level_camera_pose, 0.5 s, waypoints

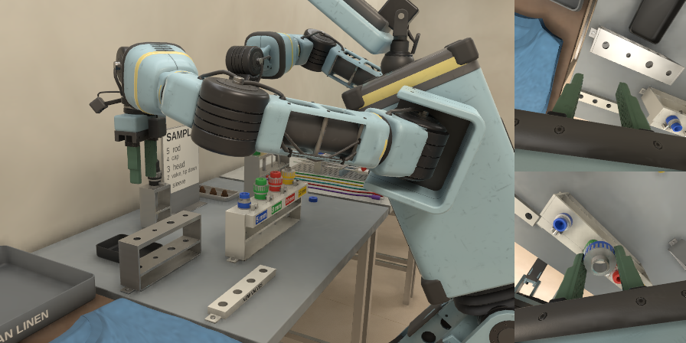R -26 251 1183, 1 100 0, -48 0 88, 37. L -218 255 925, 0 100 0, 32 0 95, 44. Base. Camera 501, 1 26 97, 100 -2 0
R493563546501600500452500588037 L445564481500600500532500595044 B500500500

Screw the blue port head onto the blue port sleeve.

R495567528501600499434501575027 L446564481500600500533500594044
